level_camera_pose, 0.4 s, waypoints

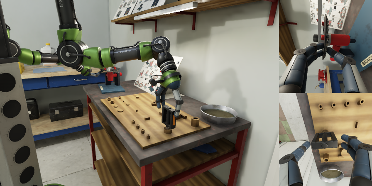R 115 259 624, 0 100 0, -46 0 89, 82, tips 0 -50 145, 12 48 146, -12 49 146. L -285 218 1275, 81 9 58, -7 100 -5, 4, tips 0 10 145, 12 -11 146, -12 -11 146. Base. Camera 1223, 0 30 95, 100 -1 0
R529565406500600500454500589082t500500500i500500500m500500500 L429554569581509558493600495004t500500500i500500500m500500500 B500500500

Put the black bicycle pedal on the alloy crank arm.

R529565406501600500454500589070t500505500i500495500m500494500 L429554569581509558493600495000t500489496i500507497m500509496
